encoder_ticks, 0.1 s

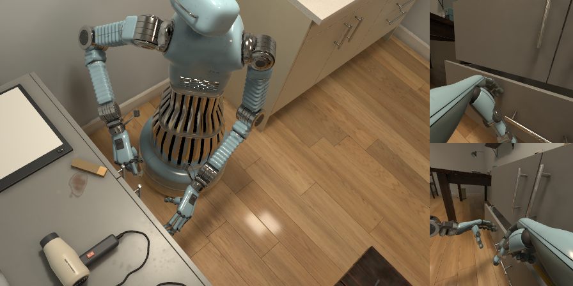R joints -19 46 -11 121 57 -24 12, 353 -179 245, -16 51 -85, 98 18 -8, 9, tips 18 66 126, 16 114 127, 7 70 81, -9 63 72, -21 61 62. L joints 17 11 -35 68 23 2 39, 497 -62 125, 0 -72 -70, -100 6 -5, 108, tips 16 -23 126, 25 -155 128, 7 -155 127, -11 -156 122, -28 -156 103. Torso joints 210. Camera 1135 -75 1709, -53 10 -84, -5 99 16
1835,2577,1918,3420,2695,1772,2184,9,18,66,126,16,114,127,7,70,81,-9,63,72,-21,61,62,2245,2170,1651,2817,2314,2068,2491,108,16,-23,126,25,-155,128,7,-155,127,-11,-156,122,-28,-156,103,210

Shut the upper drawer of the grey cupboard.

1836,2578,1917,3419,2697,1773,2183,10,16,64,126,16,114,127,7,69,81,-9,63,72,-20,61,62,2287,2136,1657,2762,2311,2072,2487,108,16,-23,126,27,-159,126,7,-155,127,-11,-156,122,-28,-156,103,210
